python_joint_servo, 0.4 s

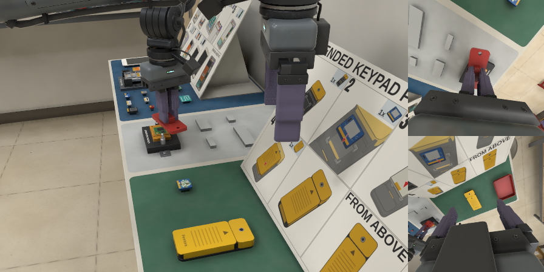R joints 0 0 -10 102 2 -102 8, 426 -181 249, 0 0 -100, 0 -100 0, 94. L joints 16 38 -71 94 -48 -53 -124, 240 166 81, 0 0 -100, -85 -53 0, 13. Torso joints 757. Base. Camera 342 -659 475, -3 88 -48, 100 2 -2
right.servo_j([0.004, 0.008, -0.181, 1.783, 0.042, -1.786, 0.139])
right.gripper.move(0.094)
left.servo_j([0.277, 0.656, -1.235, 1.646, -0.835, -0.919, -2.156])
left.gripper.move(0.013)
torso.move(0.757)
base.move(0.000, 0.000, 0.000)

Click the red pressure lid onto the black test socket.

right.servo_j([0.005, 0.008, -0.181, 1.783, 0.042, -1.786, 0.140])
left.servo_j([0.317, 0.733, -1.358, 1.683, -0.743, -0.869, -2.399])
left.gripper.move(0.000)
